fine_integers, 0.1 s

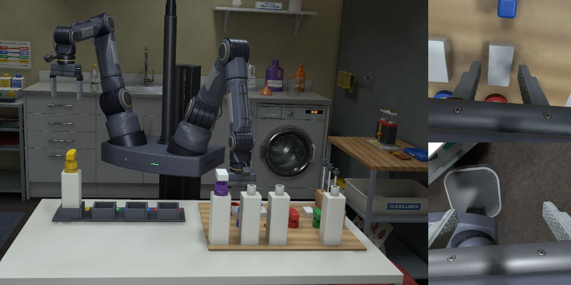R 307 -259 356, 0 0 -100, 0 -100 0, 110. L 293 457 43, 0 0 -100, 50 -87 0, 48. Base. Camera 1867 1034 635, -90 -38 -22, -40 91 5
30702,-25882,35646,-31413,14,29,11000,29349,45652,4297,30327,8036,11,4774,0,0,0

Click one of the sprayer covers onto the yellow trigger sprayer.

30709,-25850,35655,-31409,15,34,11000,29465,45670,2875,30339,8022,12,774,-12,18,-1
